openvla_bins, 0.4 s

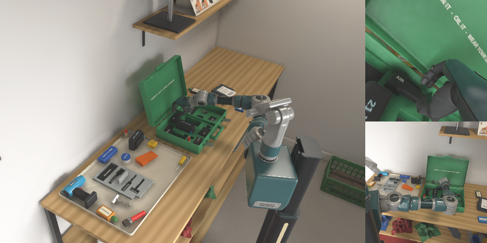R -24 -57 2008, -21 61 77, -84 -51 18, 33, tips 15 23 124, 23 70 125, 7 72 126, -10 40 66, -21 39 60. Base. Camera 1284, 7 -78 -62

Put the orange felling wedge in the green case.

127 117 84 124 133 129 97 128 125 128 128 130 128 127 128 127 128 128 128 128 128 128 128 128 128
